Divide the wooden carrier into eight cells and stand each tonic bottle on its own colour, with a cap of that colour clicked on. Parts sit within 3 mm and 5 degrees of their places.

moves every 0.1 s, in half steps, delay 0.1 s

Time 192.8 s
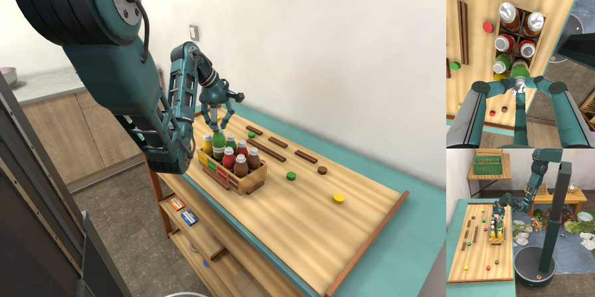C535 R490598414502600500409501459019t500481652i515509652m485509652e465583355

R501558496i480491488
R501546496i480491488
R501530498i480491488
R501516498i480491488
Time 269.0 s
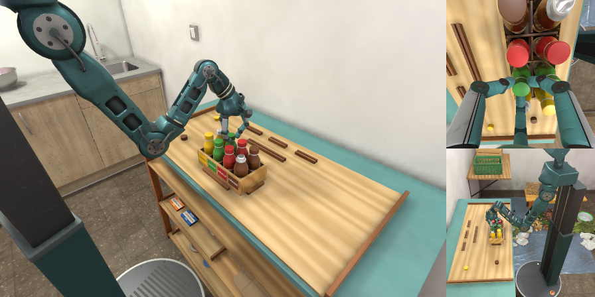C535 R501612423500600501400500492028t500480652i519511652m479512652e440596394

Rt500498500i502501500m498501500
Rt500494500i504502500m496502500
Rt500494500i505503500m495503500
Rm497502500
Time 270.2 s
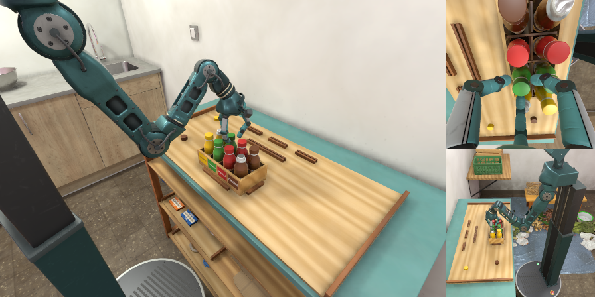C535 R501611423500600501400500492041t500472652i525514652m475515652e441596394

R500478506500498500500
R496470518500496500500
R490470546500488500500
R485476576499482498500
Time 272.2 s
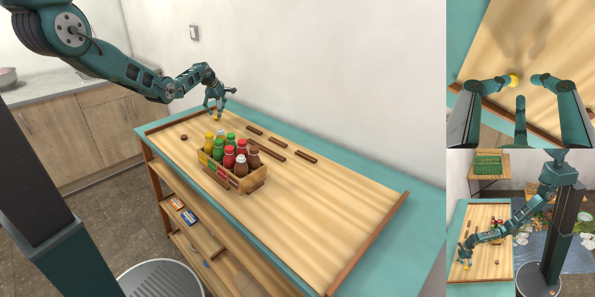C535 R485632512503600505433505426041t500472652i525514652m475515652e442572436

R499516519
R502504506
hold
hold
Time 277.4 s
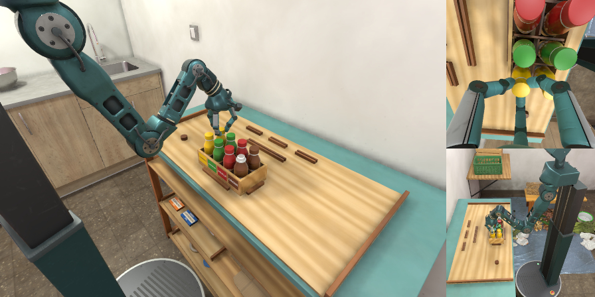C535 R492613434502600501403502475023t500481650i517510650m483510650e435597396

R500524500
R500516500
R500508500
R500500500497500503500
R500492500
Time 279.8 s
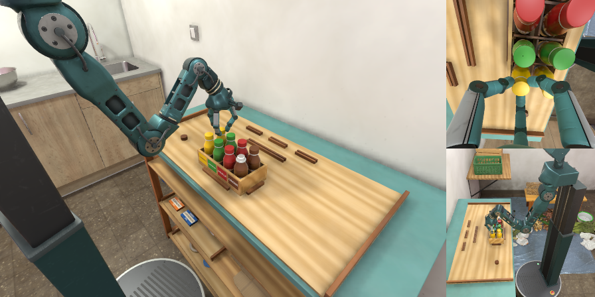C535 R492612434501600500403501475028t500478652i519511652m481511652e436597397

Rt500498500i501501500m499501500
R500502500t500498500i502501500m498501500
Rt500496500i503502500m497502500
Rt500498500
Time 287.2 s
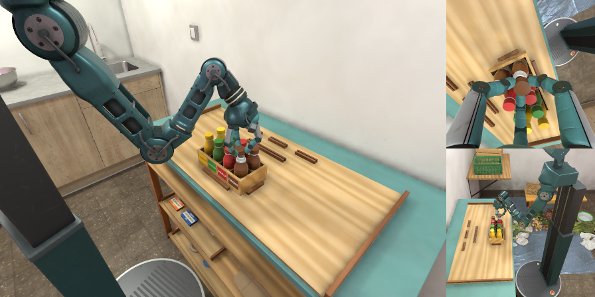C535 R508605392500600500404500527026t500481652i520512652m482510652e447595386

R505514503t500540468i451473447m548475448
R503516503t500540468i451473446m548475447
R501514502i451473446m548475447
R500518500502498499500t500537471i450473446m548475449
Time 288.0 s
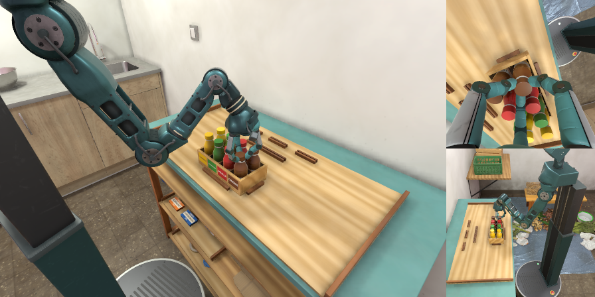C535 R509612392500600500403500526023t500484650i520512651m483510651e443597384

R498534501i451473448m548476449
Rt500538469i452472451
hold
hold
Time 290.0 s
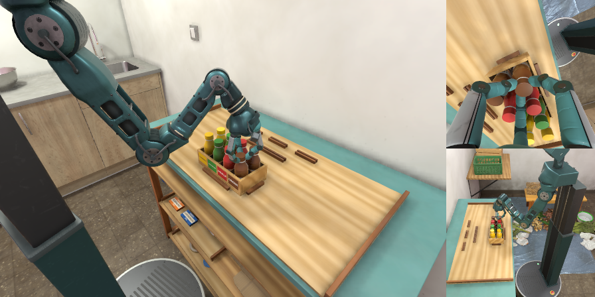C535 R509612392499600499403499526023t500485649i521512651m483510651e443597385

Rt500506497i484491493m514492493
Rt500505498i486492494m512493494
Rt500505498i488493495m511494495
R499498502t500504499i489494496m510494496
R497492503i490494496m509494496
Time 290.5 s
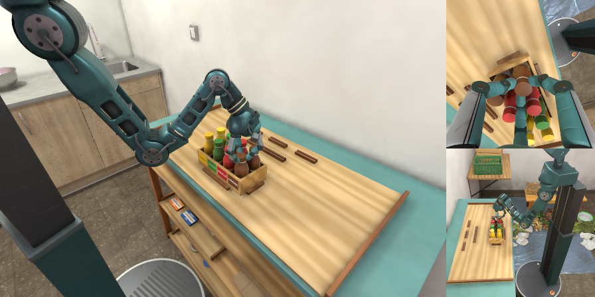C535 R509612392499600499404500526026t500483651i521512652m482511652e443596385

Ri490494496
R498496501i491494496m509494496
R498504501m508494496
R498508501
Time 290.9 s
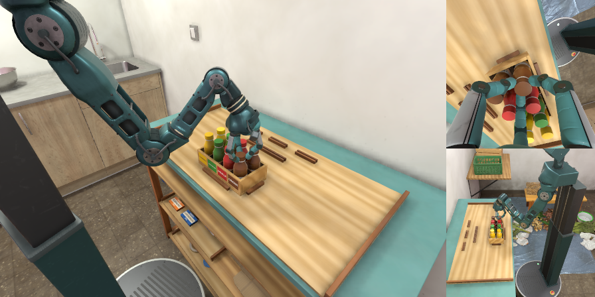C535 R509611392499600499404499526027t500482651i521512652m481511652e444596385

R498506501t500504498i491494496m508494496
R500504500i491494496m508494496
Ri491494496m508494496
Ri492494497m508494497
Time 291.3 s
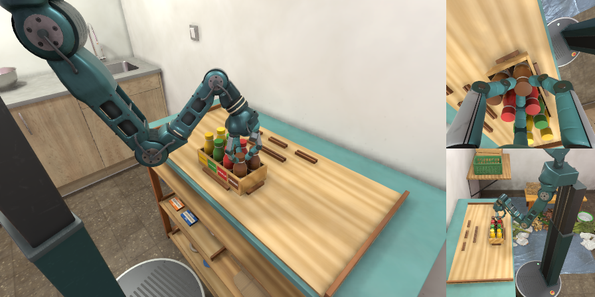C535 R508612392499600499404500526026t500482651i522512652m481511652e443597385

Rt500503499i494496498m506496498
Rt500501499i498498499m502498499
Rt500499500i501500500m499500500
Rt500499500
Rt500498500i501501500m498501500
Rt500497500i502501500m498501500
Rt500493501i504502500m496503500
Rt500493501i504502500
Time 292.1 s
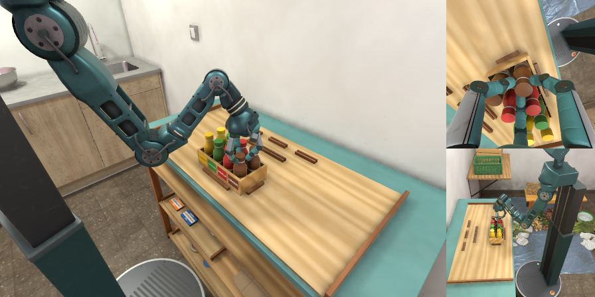C535 R509612392499600499404499526031t500480651i524514652m479512652e443597385

Rt500494501i502501500
Rt500496501i499500500
Ri498499500
R500498500
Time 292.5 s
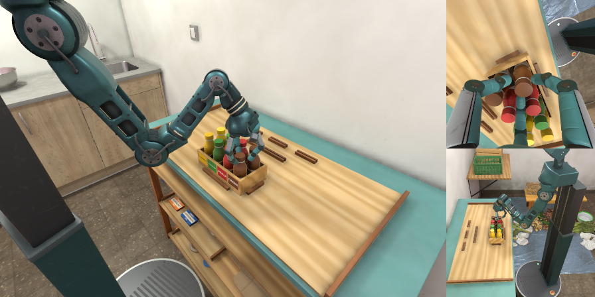C535 R508612392499600499404499526041t500472652i526515652m476514652e443597385

R500496500
R500496500
R500496500
R500492500
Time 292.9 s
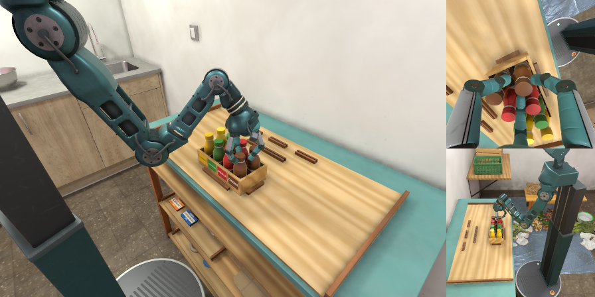C535 R509611392499600499403499526041t500472653i525514652m475514652e443597385

R500488500
R500482500
R504474501
R513456503
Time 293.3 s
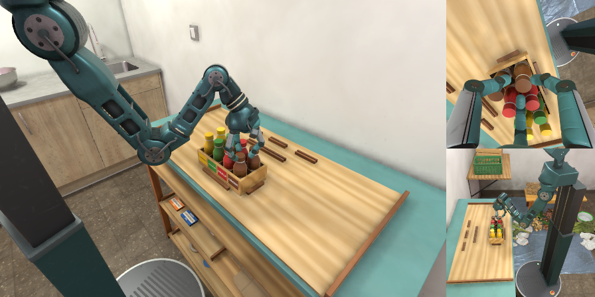C535 R509608392499600500404499526041t500472653i525514652m475514652e445596385

R526440503
R543434507
R554436508
R555438510
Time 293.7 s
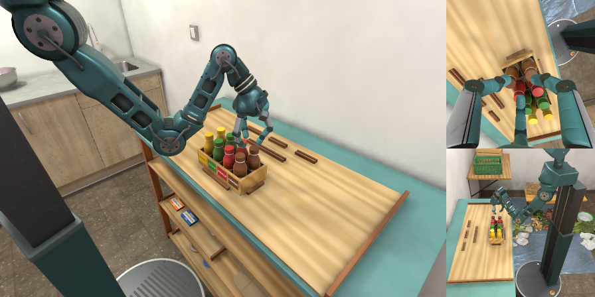C535 R516596393499600499403499526041t500472653i525514652m475514652e456590388

R550444509
R535460505501500498500
R519476503
R509488502
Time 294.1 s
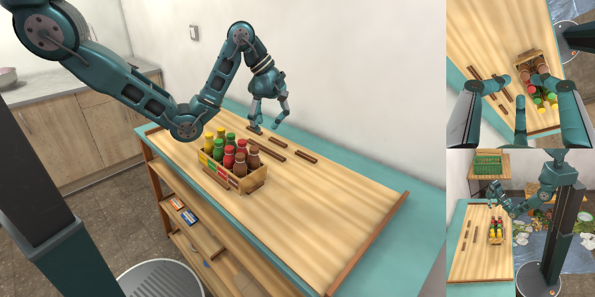C535 R525585395500600500404500526041t500472653i525514652m475514652e468580390

hold
hold
R489512499500502500500
R476524496500504500500
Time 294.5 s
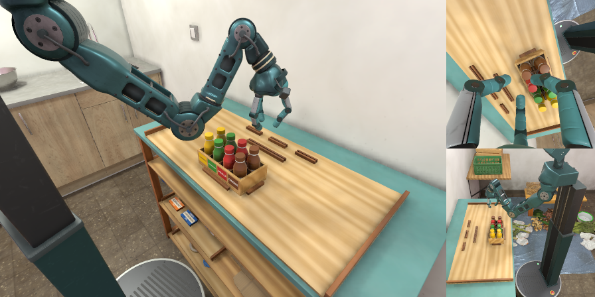C535 R526584395500600500404500526041t500472653i525514652m475514652e470579391

R457544493500506500500
R442560491500508500500
R435568490500508500500
R439566489500508500500
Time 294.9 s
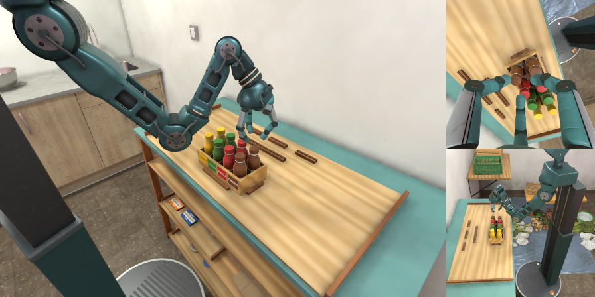C535 R515595393500600500405500531041t500472653i525514652m475514652e460587389

R457552493500506500500
R476534496500504500500
R491518498
hold
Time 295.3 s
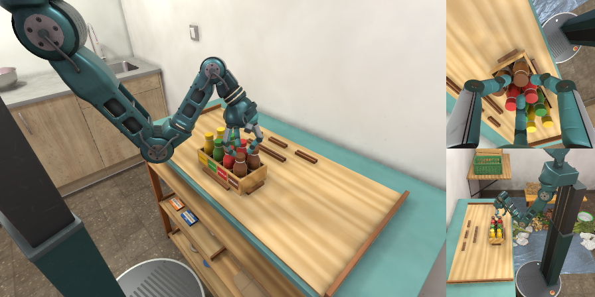C535 R507605392500600500406500535041t500472653i525514652m475514652e447595386

hold
hold
R500516500t500503500i498499500m502499500
R500530500t500505500i496498500m504497500
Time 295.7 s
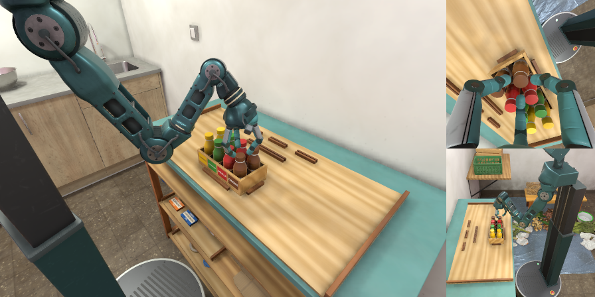C535 R507606392500600500406500535041t500472653i525514652m475514652e446595386

R500528500t500505500
R500516500t500505500i496498500m504497500
R500508500t500505500i496498500m504497500
Rt500505500i496498500m504497500
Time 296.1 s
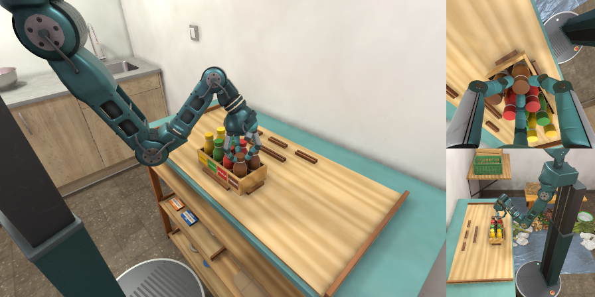C535 R507611392500600500406500535030t500478653i521512653m480512653e443597385

Rt500503499i497498499m504498499
Rt500509496i489494495m511494494
Rt500514492i482490490m519489489
Rt500516492i480488489m521488488
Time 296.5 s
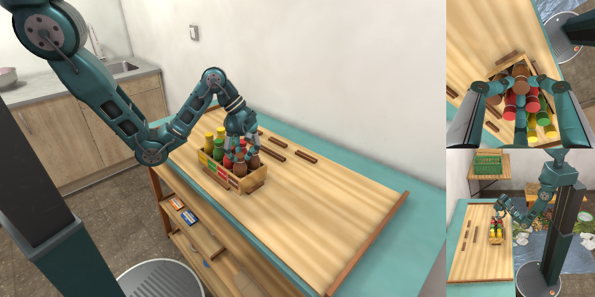C535 R507611392500600500406500535027t500479653i520511652m481511652e443597385

hold
R500498500
R500494500
R500490500
R500492500
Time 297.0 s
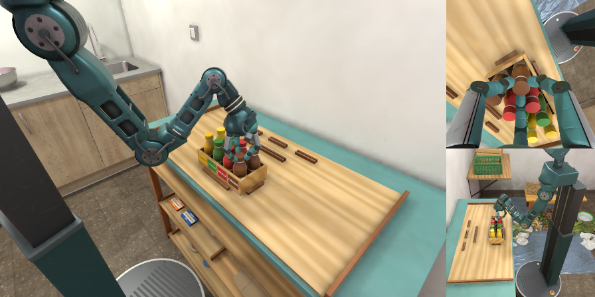C535 R507611392500600500406500535026t500480652i519511652m482511652e443597385

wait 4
R500498500
hold
hold
R502500499498500501500t500513494i483490491m518490490
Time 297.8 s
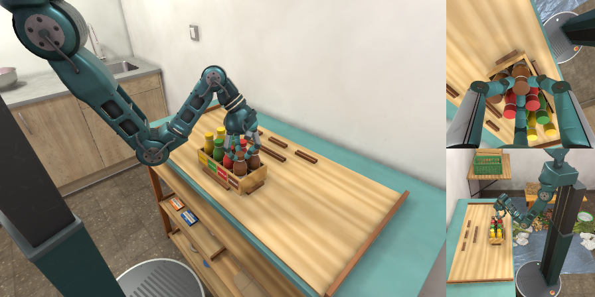C535 R507610392500600500406500535026t500480652i519511652m482511652e443596385

R504502499t500511495i485492493m515491492
R502506499t500510496i487493494m513493494
R500508500t500508497i489494495m512494495
Ri490494495m511494495
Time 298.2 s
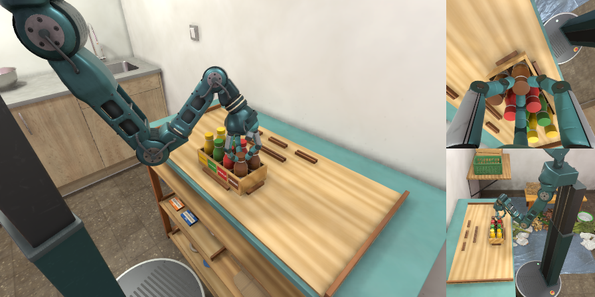C535 R508611392500600499406500535027t500479652i519511652m481511652e443597385

Rt500507497i491495496m510495495
hold
Rm509495496
R500502500t500505498i494496497m507496497
Rt500502499i498499499m502499499
R500500500t500499500i501500500m499500500
Rt500499500
Rt500498500i501501500m499501500
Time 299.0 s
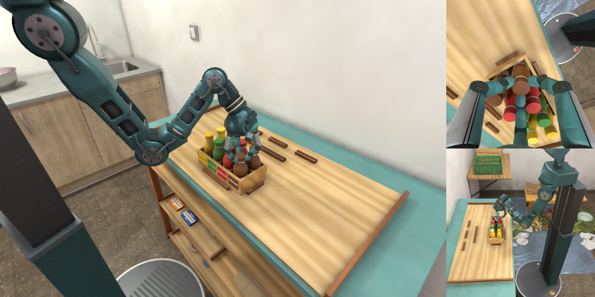C535 R508611392500600499406500535030t500478652i521512652m480512652e443597385

Rt500498500i502501500m498501500
Rt500494500i505503500m495503500
hold
Ri502501500m497502500
hold
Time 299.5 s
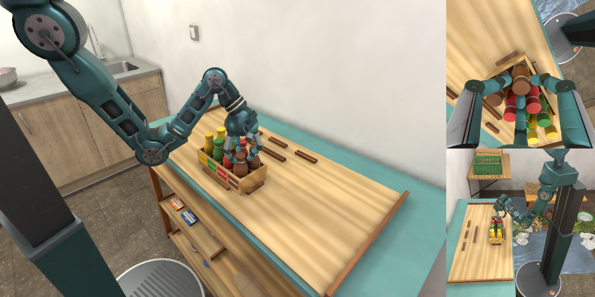C535 R508611392500600499406500535040t500472652i525514652m476514652e443597385

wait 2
R500498500
R500496500
R500496500
R500492500
R502486499
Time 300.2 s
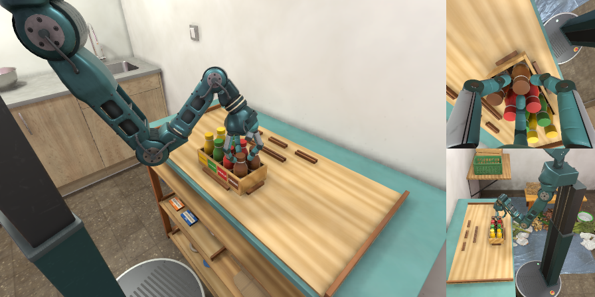C535 R508611392500600499406500535041t500471652i525514652m475514652e444596385

R503480497
R510474489
R520460474
R533448460
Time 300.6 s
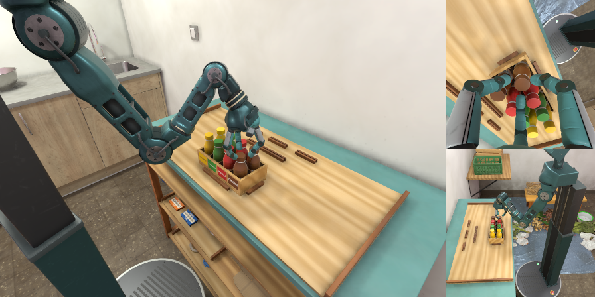C535 R509607391500600499406500535041t500471652i525514652m475514652e446595386

R539444452
R539448452
R529460463
R519476478
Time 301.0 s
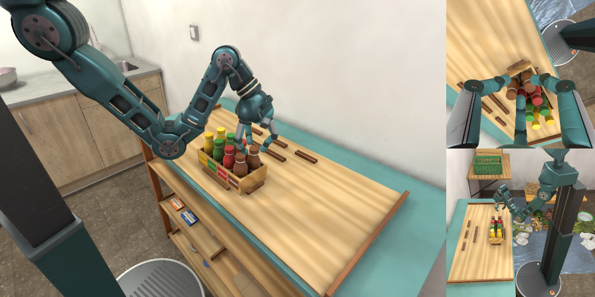C535 R516595381500600500406500535041t500471652i525514652m475514652e459589383

R508488492500500500500
hold
hold
hold
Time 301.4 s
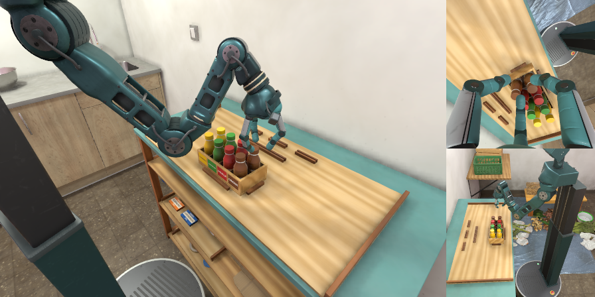C535 R519592379500600500406500535041t500471652i525514652m475514652e462586381

hold
hold
hold
R500500500
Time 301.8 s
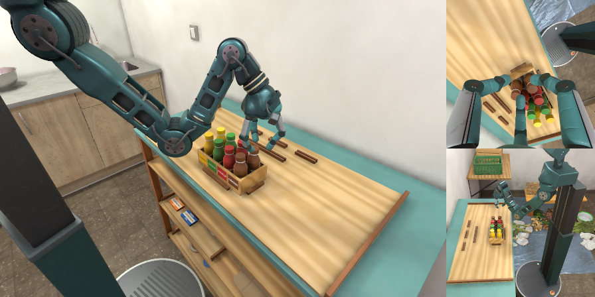C535 R519592378500600500406500535041t500471652i525514652m475514652e462586381

hold
hold
hold
hold
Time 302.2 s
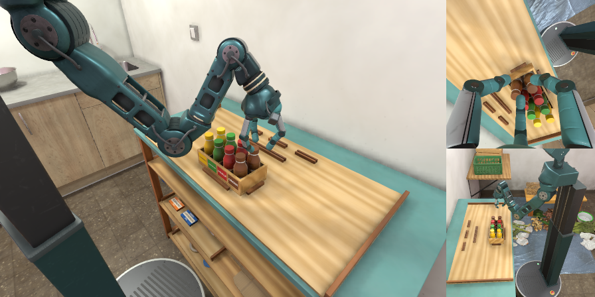C535 R519592379500600500406500535041t500471652i525514652m475514652e462586381

done
